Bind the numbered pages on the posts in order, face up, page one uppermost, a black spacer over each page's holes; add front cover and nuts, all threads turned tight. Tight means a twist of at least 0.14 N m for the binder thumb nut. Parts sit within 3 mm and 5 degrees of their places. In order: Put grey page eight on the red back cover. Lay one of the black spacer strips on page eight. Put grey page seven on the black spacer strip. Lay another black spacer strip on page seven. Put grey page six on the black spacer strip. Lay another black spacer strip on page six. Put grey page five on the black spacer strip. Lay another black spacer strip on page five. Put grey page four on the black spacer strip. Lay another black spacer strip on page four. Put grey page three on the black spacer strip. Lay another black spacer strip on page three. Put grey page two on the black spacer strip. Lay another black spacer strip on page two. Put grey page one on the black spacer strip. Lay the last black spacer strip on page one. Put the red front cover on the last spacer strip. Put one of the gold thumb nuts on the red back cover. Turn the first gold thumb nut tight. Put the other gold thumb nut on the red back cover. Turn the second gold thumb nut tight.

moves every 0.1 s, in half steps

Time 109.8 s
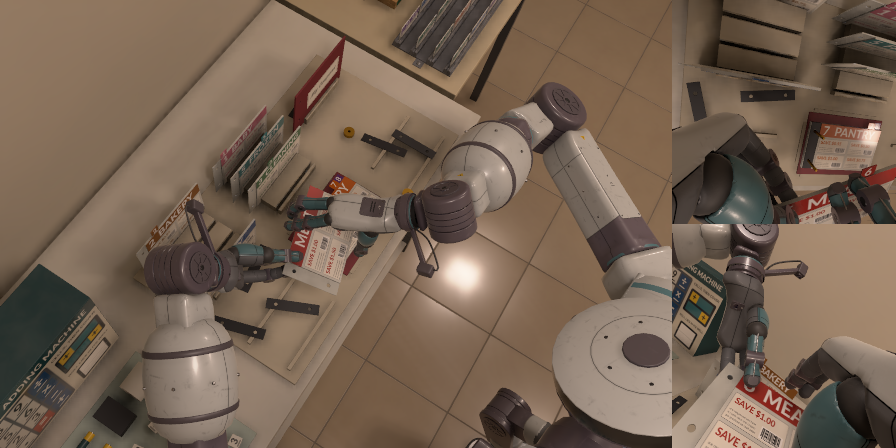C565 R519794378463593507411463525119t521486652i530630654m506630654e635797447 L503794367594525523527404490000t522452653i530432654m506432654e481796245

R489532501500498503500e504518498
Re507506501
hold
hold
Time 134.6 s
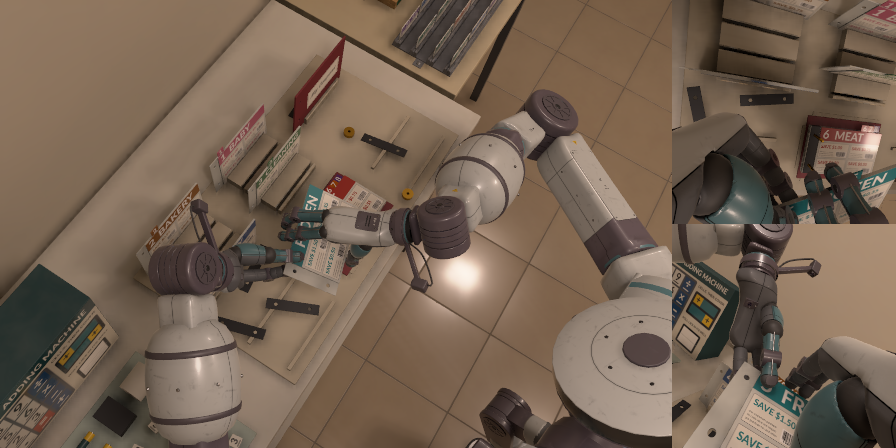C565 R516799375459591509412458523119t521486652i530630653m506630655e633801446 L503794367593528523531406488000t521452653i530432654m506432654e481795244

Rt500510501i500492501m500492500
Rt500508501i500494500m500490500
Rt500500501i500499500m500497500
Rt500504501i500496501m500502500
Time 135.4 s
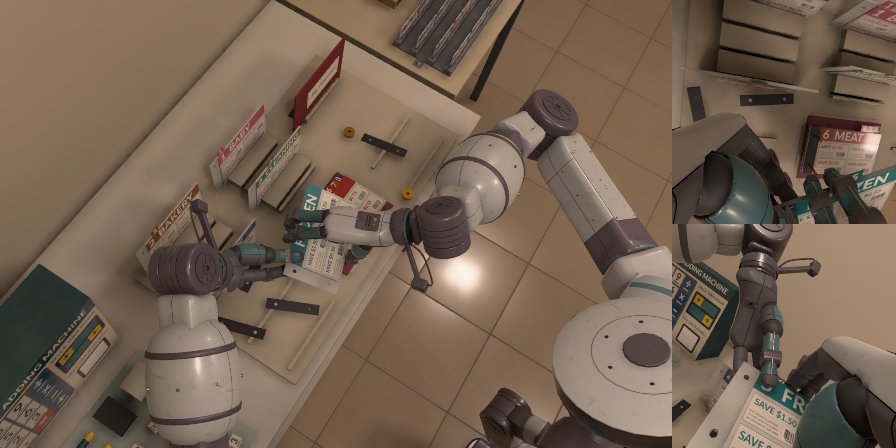C565 R516799375459591509412458523106t521495654i530621654m506622654e633801446 L503794367593528523531406488000t521452653i530432654m506432654e481795244

hold
Ri499490502m500498500
hold
Lt500492497i500506498m500502499
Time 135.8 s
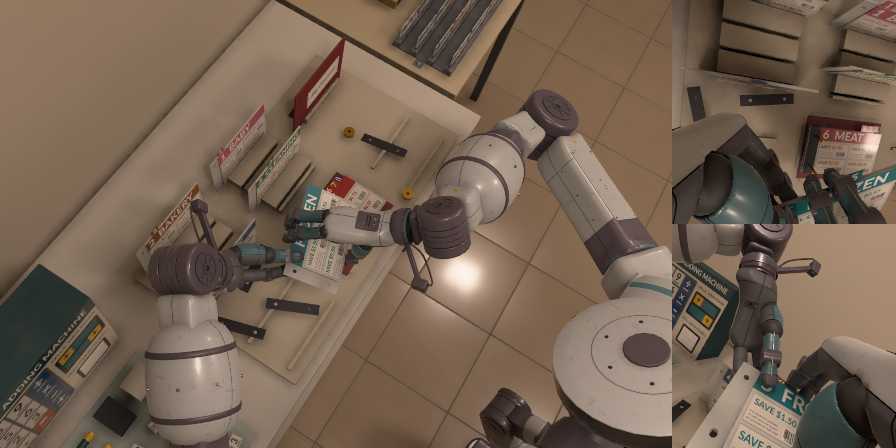C565 R516799375459591509412458523105t521495654i530621655m506621655e633801446 L503794367593528523531406488000t521452653i530432654m506432654e481795244

L500500500t500497499i500502499m500501500
Lt500501500i500499500m500499500
L499498499
Lt500501500i500499500
L500500500t500501500i500499500m500499500
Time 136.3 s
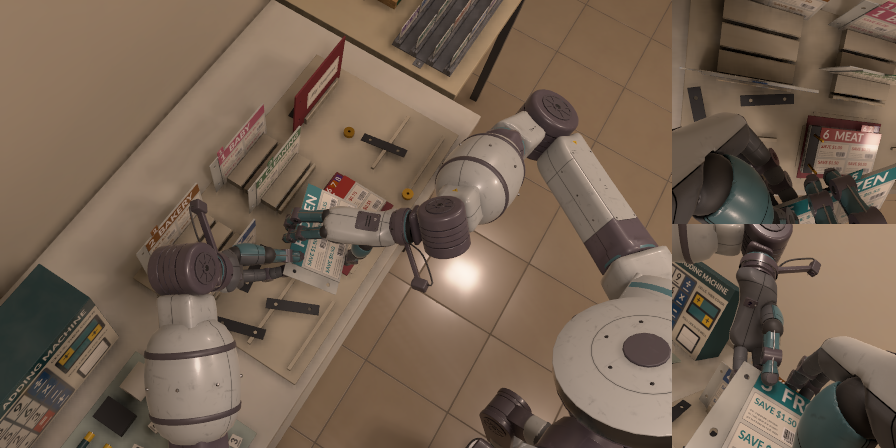C565 R516799375459591509412458523105t521495654i530621655m506621655e633801446 L503794367593528523531406488004t521454653i530430654m506430654e481795244

Lt500503500i500497500m500497500
Lt500506500i500494500m500494500
hold
hold
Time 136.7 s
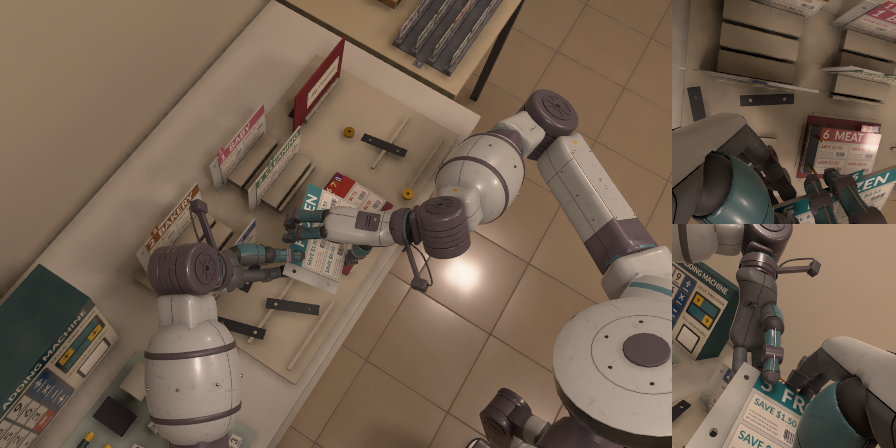C565 R516799375459591509412458523105t521495654i530621655m506621655e633801446 L503794367593528523531406488012t521458653i530426654m506426654e481795244

hold
Lm500499500
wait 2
L494498497
L473492491501500501500
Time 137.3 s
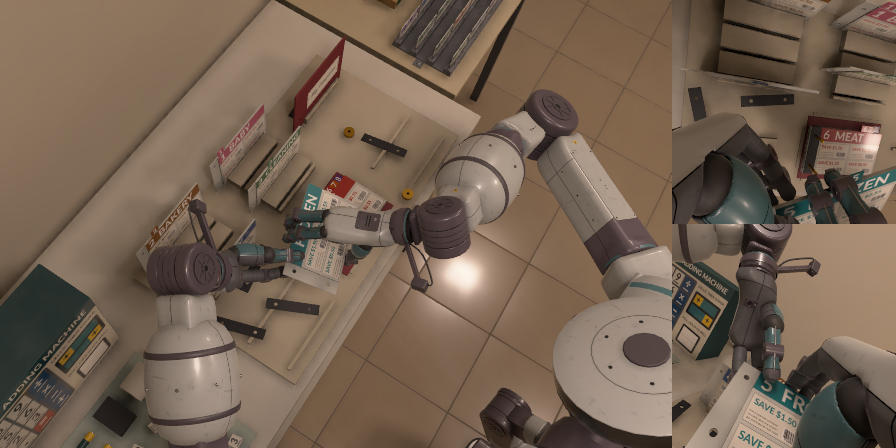C565 R516799375459591509412458523105t521495654i530621655m506621655e633801446 L502794367593528523531406488016t521460653i530424654m506424654e481795244

L451486485503502506500
L445484480506504517500
R502502504 L451486480510506528500e500476482
R507514519497506494500 L464488481513508533500e502478474
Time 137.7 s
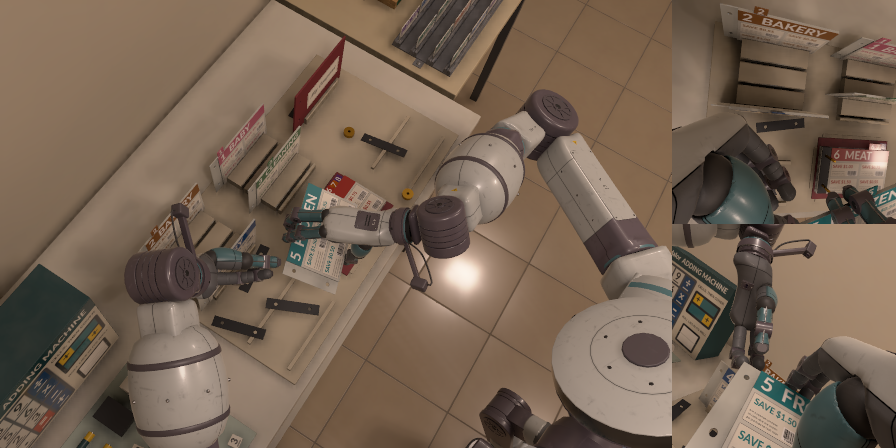C565 R516800376459591509412458524105t521495654i530621655m506621655e633801446 L490792362589540522544412481016t521460653i530424654m506424654e481792242

R515530538495512487500 L474492481513508533500e502484474
R518546557492518479500 L478494483513508533500e503486470
R522556568490522475500 L479496484514508535500
R523560572489524474500 L481498483514508535500
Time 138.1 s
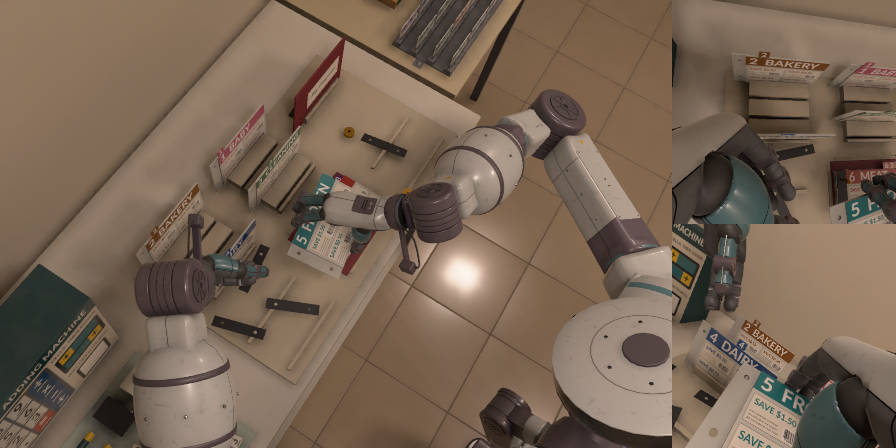C565 R520808386472596508411472536105t521495654i530621655m506621655e638803447 L486791359580556522560426471016t521460653i530424654m506424654e482789236

R523562572489524474500e529504507 L482498481513508533500
R523558572490522475500 L479496481513508533500
R522556568492522476500 L481496483514508535500
R517554550493516481500 L481498483514506535500
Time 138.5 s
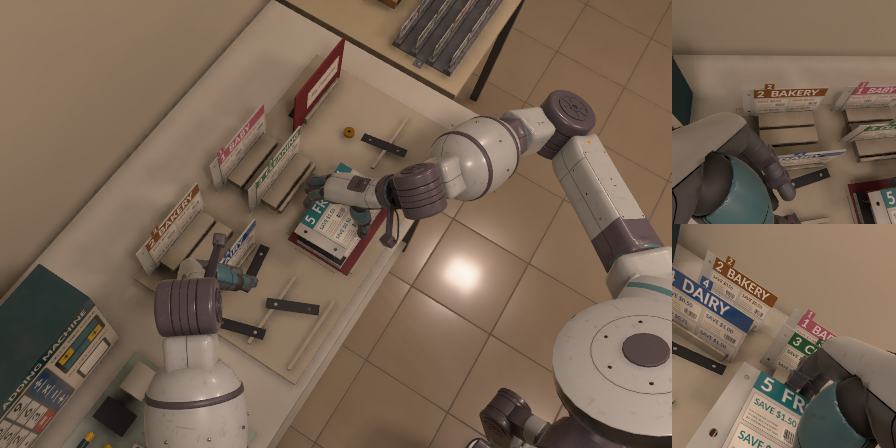C565 R527823403493600502416493554105t521495654i530621655m506621655e644805449 L480791355562574524576450459016t521460653i530424654m506424654e483789228

R509546529497510489500 L482498481513506533500
R503524511500504494500 L482498481514508532500
R501506501 L482498481514508532500
L482500481514508532500
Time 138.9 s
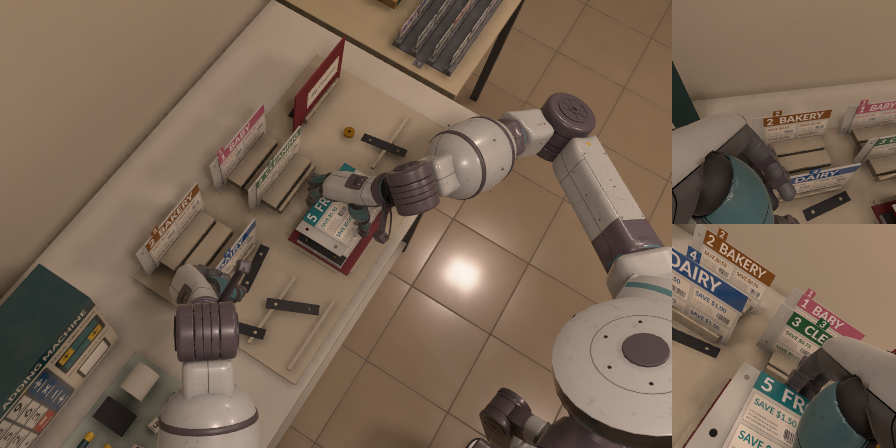C565 R528828405497600501417497556105t521495654i530621655m506621655e645807449 L475791351544585530583474450016t521460653i530424654m506424654e486790219

L484502482513508531500
L488512486510506525500e515502457
L491520492506502517500
L496516496
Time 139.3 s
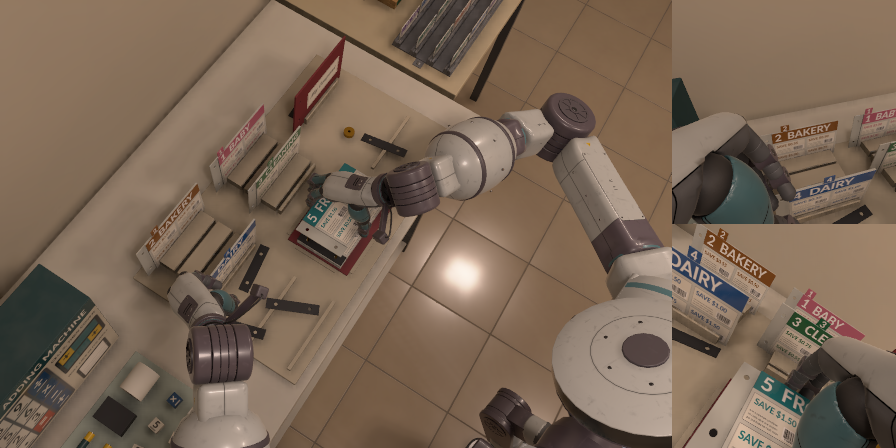C565 R528828405497600501417497556105t521495654i530621655m506621655e645807449 L472794349531589534584491446016t521460653i530424654m506424654e488791210

L499506499
hold
hold
R504500498
R506502497 L500500500500502500500
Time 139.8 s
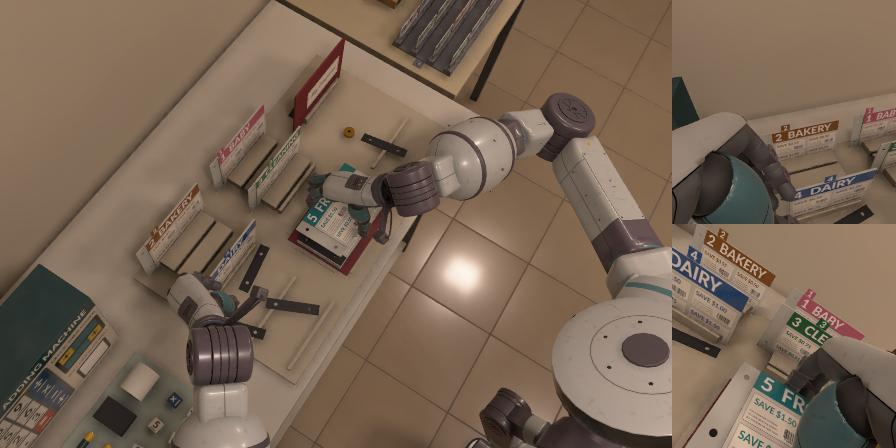C565 R528828405497600501417497556105t521495654i530621655m506621655e646807449 L472795349531589534584491446016t521460653i530424654m506424654e489791210

R506504497
R503508500
R500510500
R500512500e504498501
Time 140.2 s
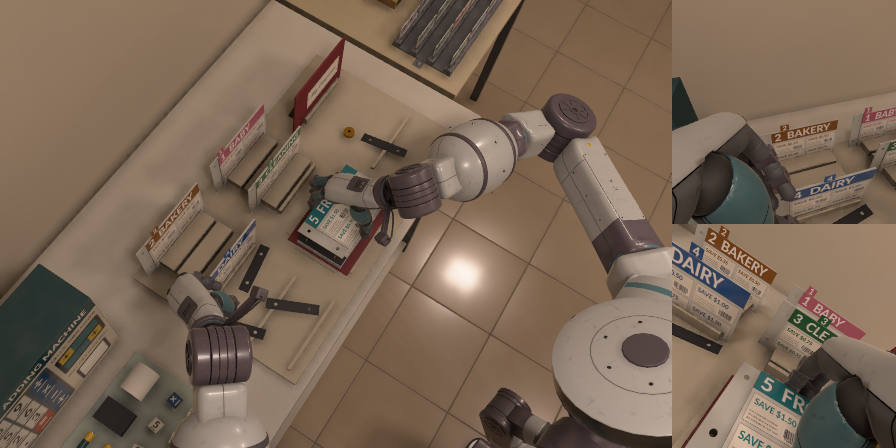C565 R529829405497600501417497556105t521495654i530621655m506621655e646808449 L472795349532589534583491446016t521460653i530424654m506424654e489791210

R500512500
R500512500
R499516501
R499516501
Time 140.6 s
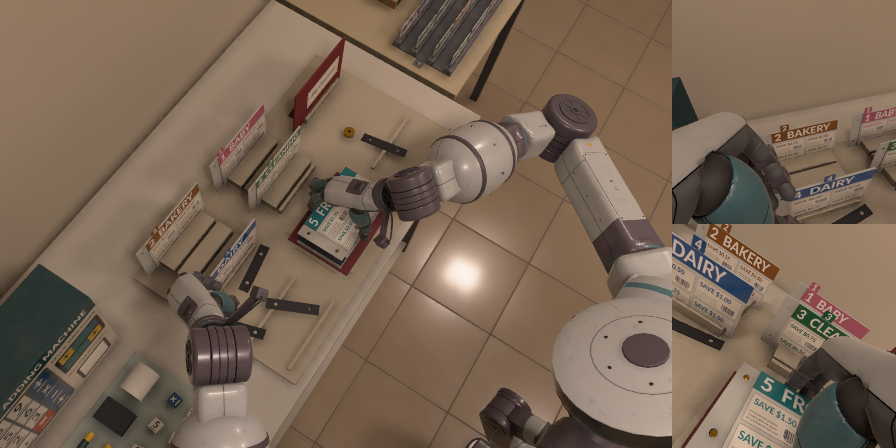C565 R529832405497600501417497556105t521495654i530621655m506622655e647809449 L472795349532589534583491446016t521460653i530424654m506424654e489791210

R501510499
R501506496
R500512497
R499520501
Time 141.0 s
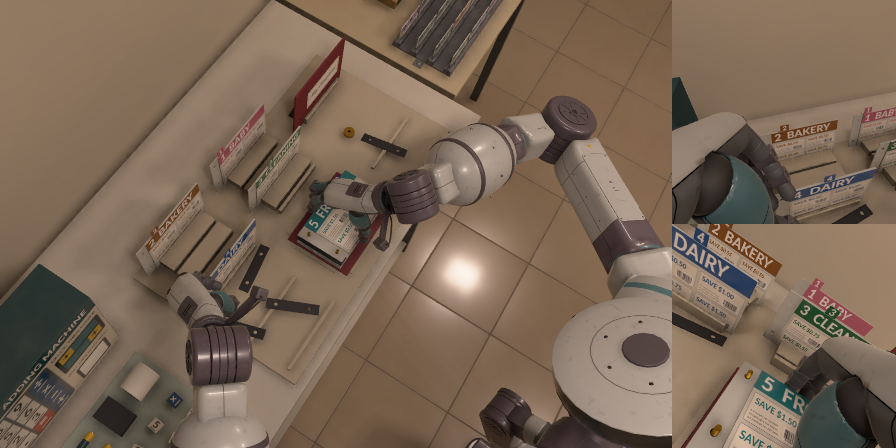C565 R529835404497600501417497556106t521495654i530621655m506622655e647810448 L472795349532589534583491446016t521460653i530424654m506424654e489791210

R499524501
R500524500
R500514500
hold
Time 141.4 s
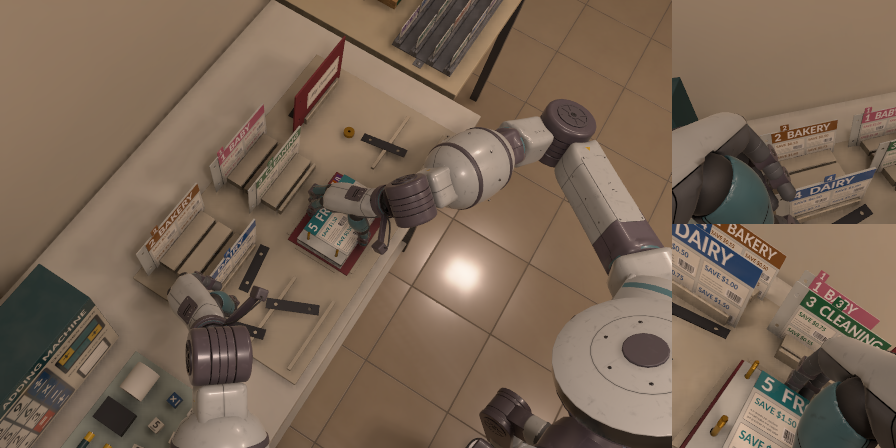C565 R529839404497600501417497556106t521495653i530621655m506622655e648812448 L472795349532589534583491446016t521460653i530424654m506424654e489791210

hold
Rt501509501i500492501m500499500 L490512520
Rt500503500i500497500 L478524542
R499502501t500499500i500501500m500501500 L469538561
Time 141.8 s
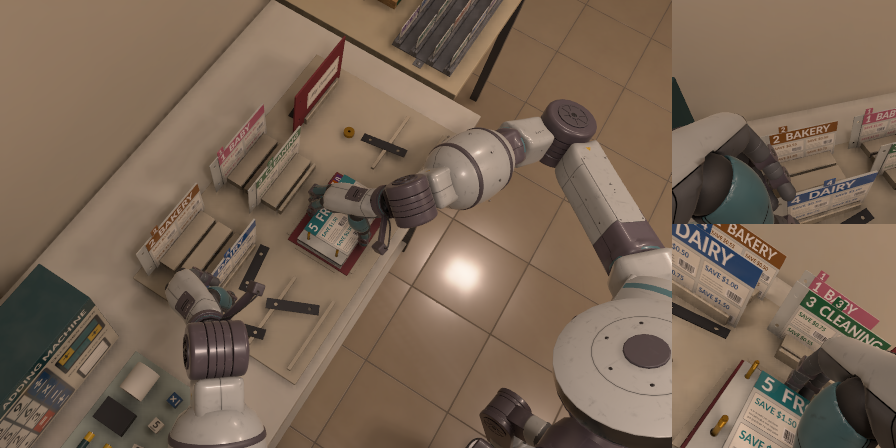C565 R529839404497600501417497556107t521494653i530621654m506622655e648812448 L470797353532589534583491445016t521460653i530424654m506424654e487792214

R499500501 L465542565
R500498500t500500501i500501501m500502500 L474542549
R500492500t500500501i500501500 L486536528
R503470503t500498500i500503500m500503500 L495522509
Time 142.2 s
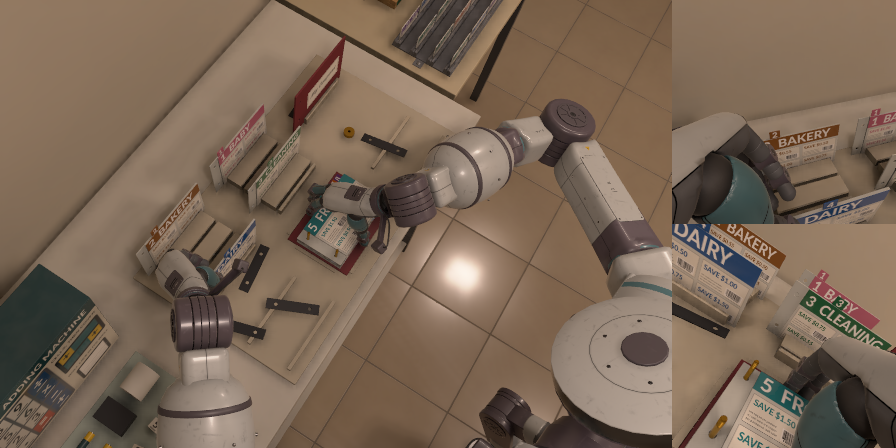C565 R529839405497600501417497556111t521492653i530623655m506623655e648812448 L465804363532589533583490445016t521460653i530424654m506424654e485796223

R508452512500498500500t501496499i500504500m500504500e506470505 Le501496496
R522454541500496500500i500504500m500504500e536468511
R538470572500496500500e569478514 L500498500
R546482590499496499500e581486512
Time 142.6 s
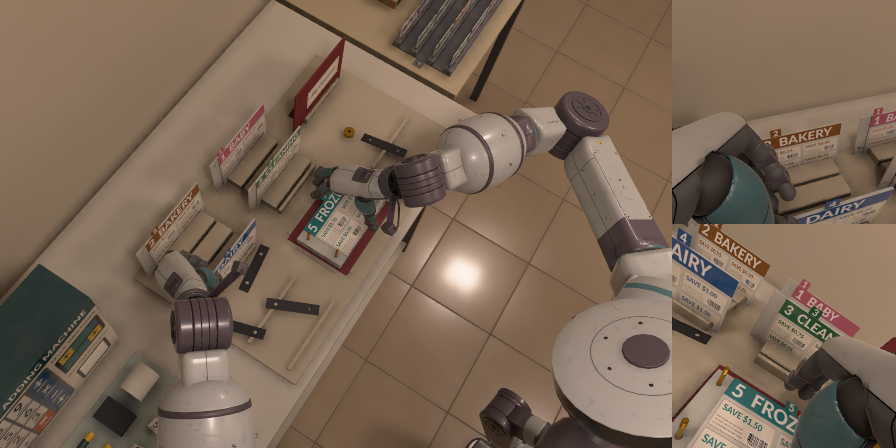C565 R533830413497600501416497554119t522488652i530627655m506628655e655807450 L464806363532589534583491446016t521460653i530424654m506424654e485796222

R547486594499494499500e587488508
R546488593499494499500e584486506
R547486591499496499500e578484503
R547486591500496497500e572484501
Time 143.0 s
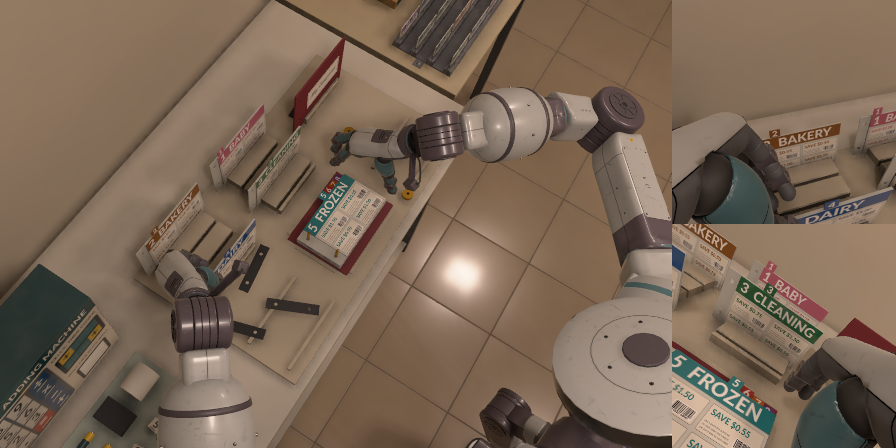C565 R543827432499600500414499551119t521488652i530626655m506628655e673804452 L464806364532589534583491446016t521460653i530424654m506424654e485796222

R547488591501494499500
R546488590500494500500
R542490584499496499500
R531506561
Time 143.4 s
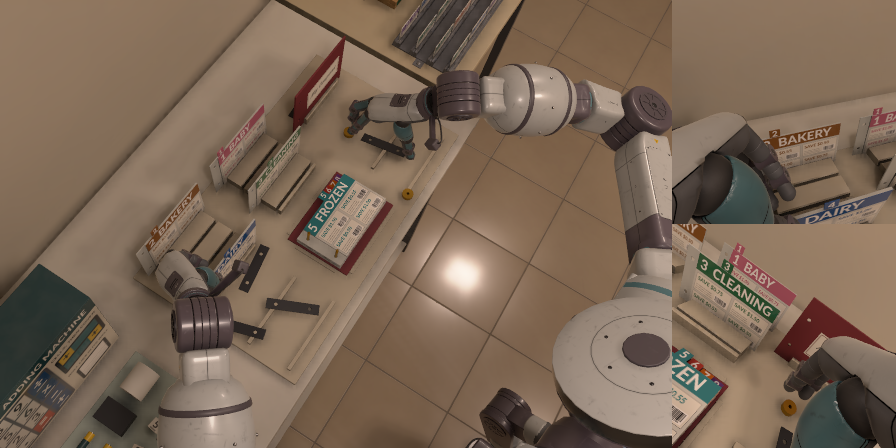C565 R553824451500600500412500548119t521488652i530626655m506628655e686802451 L464806364532589534583491446016t521460653i530424654m506424654e485796222

R517522535500498500500
R506520514
R502506504
hold
hold
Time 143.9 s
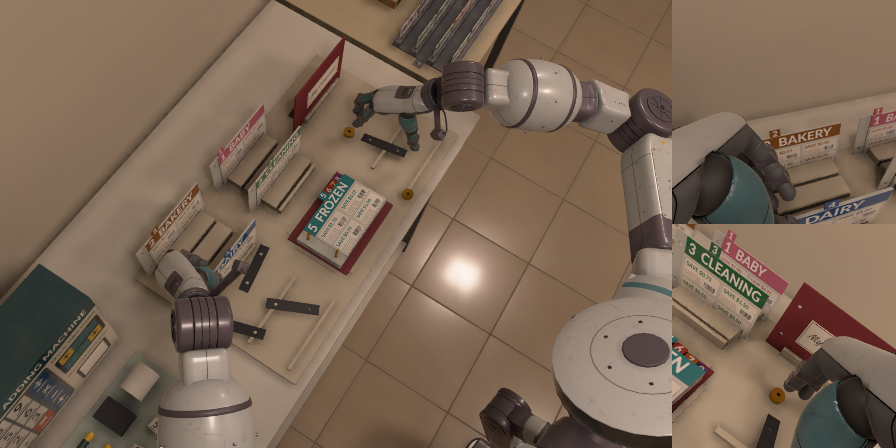C565 R556827456500600500412500547119t521488652i530626655m506628655e690802450 L464806364532589534583491446016t521460653i530424654m506424654e485796222

R503512500t500504501i500501500m500499500 L500516500
R504524498t500507501i500497500m500495500 L499534501
R503530500i500493500m500492500e510502498 L497542500
R500530500t500505500i500497500m500495500 L499540499
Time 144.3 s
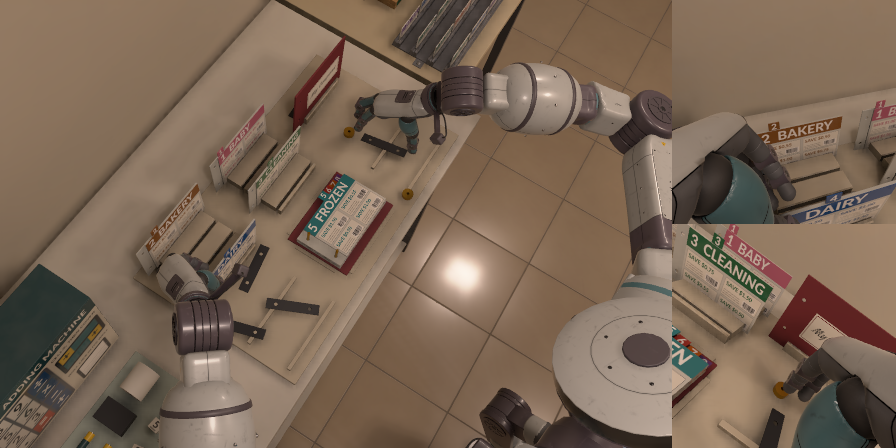C565 R556831456500600500412500547108t522494654i530621655m506623655e691803450 L464812364532589534583491446016t521460653i530424654m506424654e485798221

R500526500t500504500i500497500m500495500 L501540499
R501524499t500501500i501500500m500499500 L500534500
R500518500t500505501i500496500m500498500 L500520500
R500514500t500501500i500499500m500498500 L500506500
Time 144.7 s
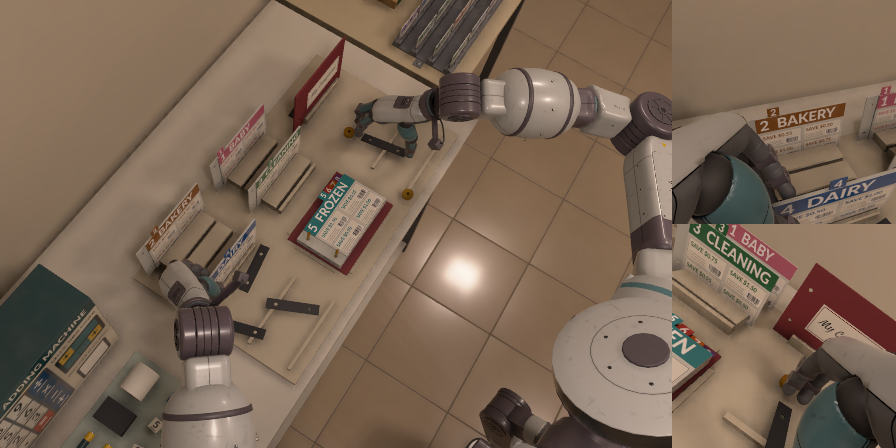C565 R556836456500600500412500547101t522498654i530619655m506620655e692805449 L464819364532589534583491446016t521460653i530424654m506424654e486801220

R500510500i500501500m500499500
R500508500t500504500i500499500m500498500
R500508500t500499500i500501500m500500499 L500500500
R500506500t500503500i500498500m500498500
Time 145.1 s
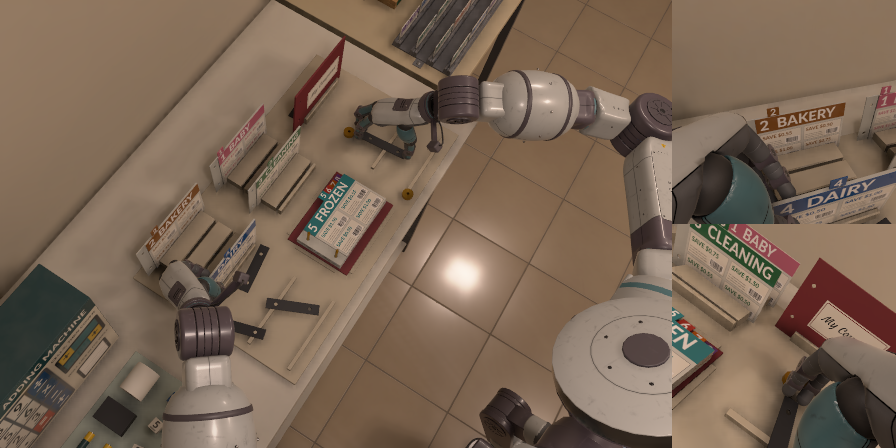C565 R556838456500600500412500547098t522500654i530618655m506618654e693805449 L464819364532589534583491446016t521460653i530424654m506424654e486801220

Rt500504500i500497500
R500504500
Rt500505500i500496500m500497500
Rt500504500
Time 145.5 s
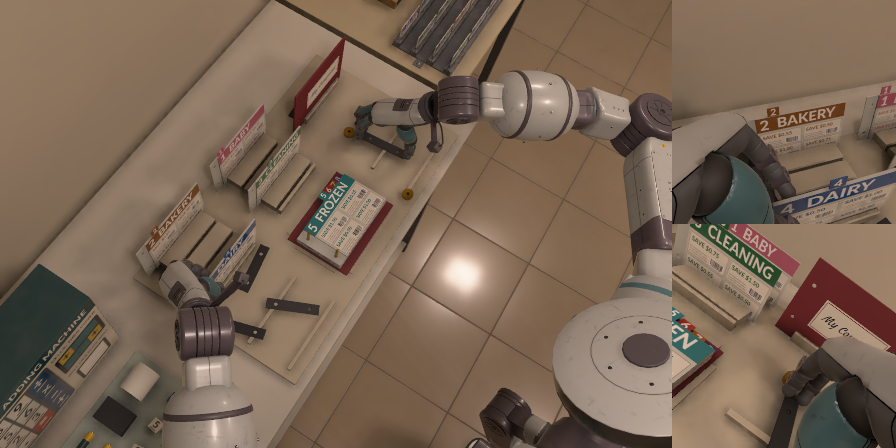C565 R556838456500600500412500547097t522501653i530618655m506618654e693805449 L464819364532589534583491446016t521460653i530424654m506424654e486801220

Lt500498500i500501500m500502500
R500502500t500503500m500498500 Lt500494500i500504500m500505500
Rt500505500i500496500m500496500 Li500504500m500505500
Lt500495500i500505500m500505500
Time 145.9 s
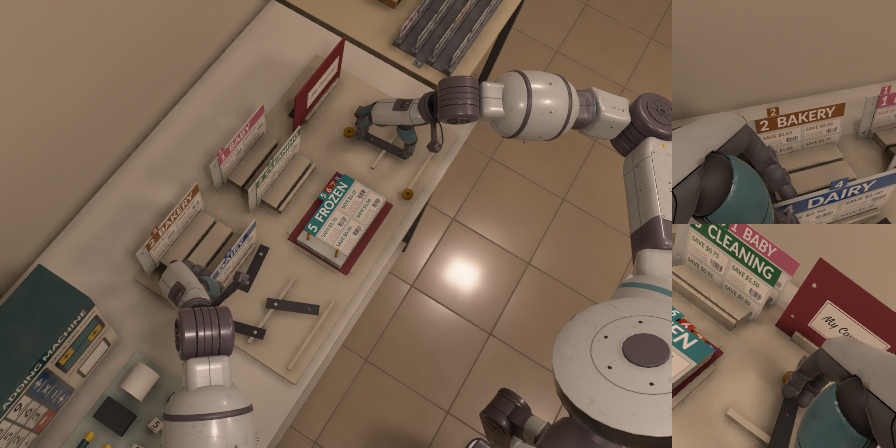C565 R556838456500600500412500547091t522504653i530615655m506615654e693805449 L464819364532589534583491446008t521456653i530427655m506428655e486801220

Rt500506500i500496500m500496500 Lt500495500i500505500m500505500
Rt500507500i500496500 Lt500495500i500505500m500505500
Ri500496500m500497500 Lt500500499i500505500m500500499
Rt500506501i500496501m500497500 Lt500496499i500501500m500502499
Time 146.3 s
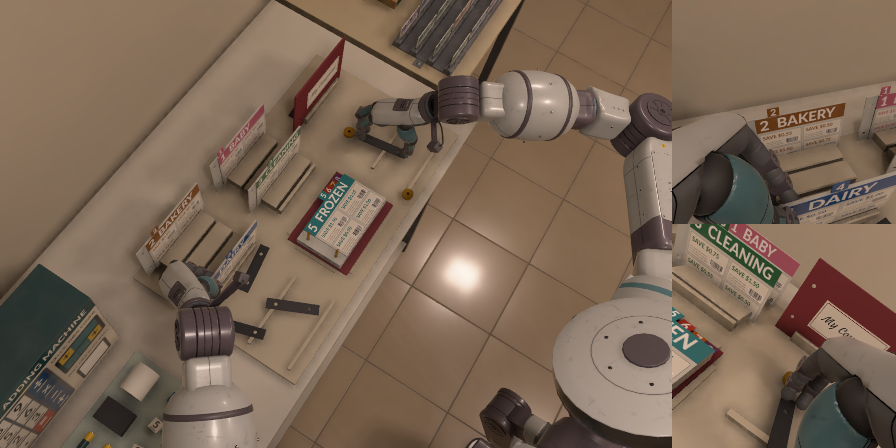C565 R556838456500600500412500547084t521507653i530612654m506611654e693805449 L464819364532589534583491446002t521454654i530432655m505430655e486801220

Rt500505501i500497501 L500498500t501491497i499503498m501504498
Rt500505500i500497500m500498500 L500482500t501486496i499505497m501505498
Rt501506500i500496500 L499464499t501486496i499507497
R500500500t501507500i500495500 L502448491495496490500t501487496m500505498e495474509
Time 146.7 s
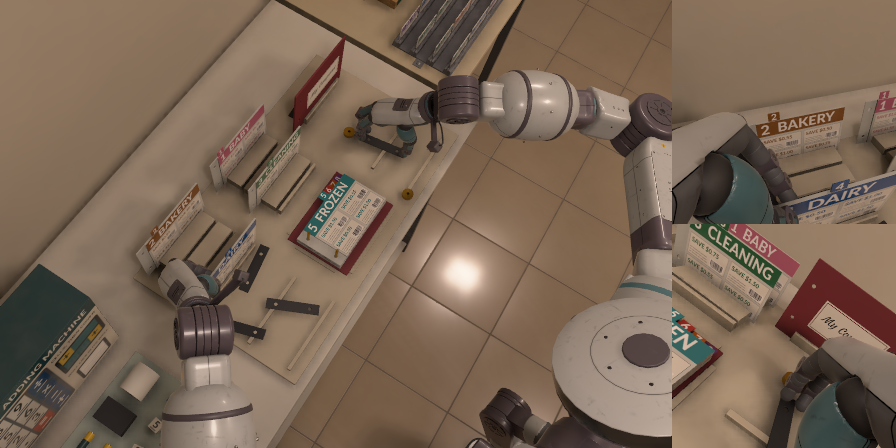C565 R556838456500600500412500547079t521510653i530610655m506608654e693805449 L464815364532589534583491446000t521452653i529432654m506431655e486800220

R500496500t501508500m500499500 L506444481492494479500t501488496e494468513
R499478499 L504454474487494472500
R495462493500502500500 L506472470486492468500
R478458464i499494500 L505482467484492467500
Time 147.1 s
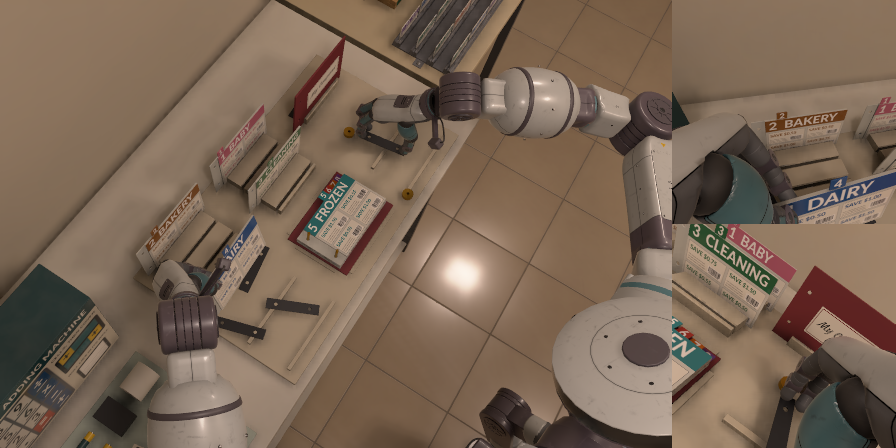C565 R556834455500600500412500547079t521510654i530611655m506607654e691804450 L466805358546584529583471451000t521451653i529431654m506431655e485794223

R461466433501502499500e448488510 L505484467484492467500
R450472412501504499500 L507486469487492467500
R446480402 L505488467487492467500
R444486401500502500500 L507490466484494467500
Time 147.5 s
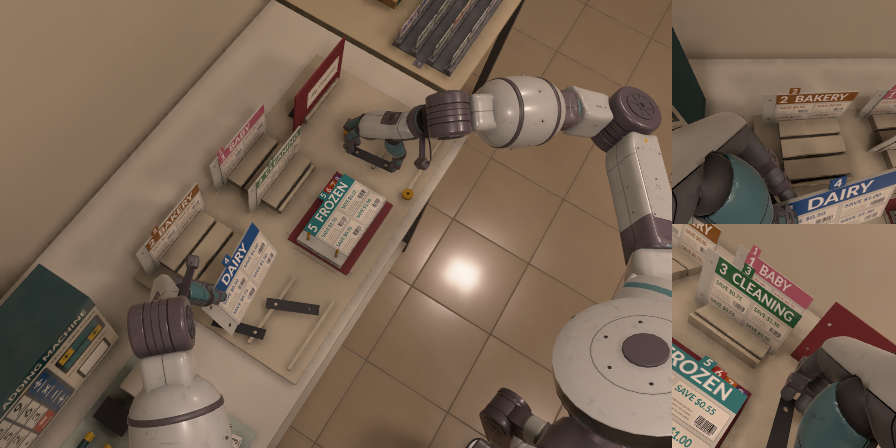C565 R546828438500600500413500549079t521510654i530611655m506607654e678804451 L468802351564573524575447461000t521451653i529431654m506431654e484793224

R446488402500504500500 L508490467484494467500
R446488402e404500496 L510490468486492468500
R446486402500504500500e399492492 L508488467486492468500
R447486401e402492489 L507488466484492467500
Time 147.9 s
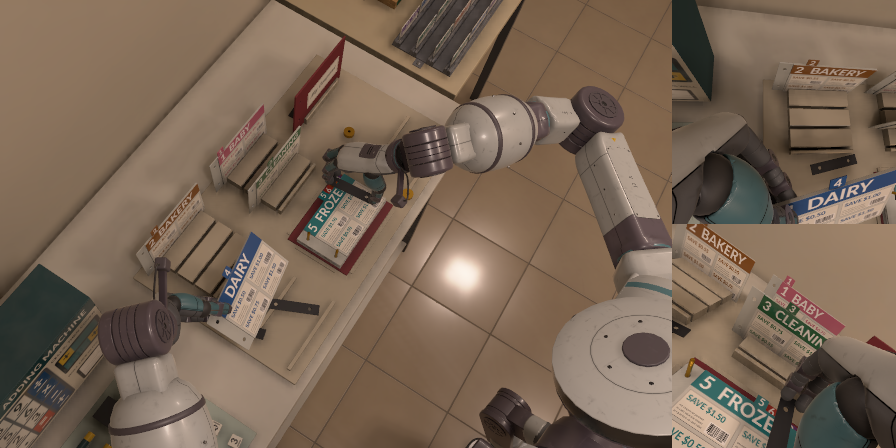C565 R535825418500600500414500552079t521510654i530611655m506607654e657804451 L471799344578558521562427471000t521451653i529431654m506431654e484792224

R447486401500502500500e394494483 L508490467486494465500
R446488402500502500500e396494478 L508490467487494467500
R447488409500504500500e395492473 L508492467486492468500
R460498428e424496477 L510490466486492468500
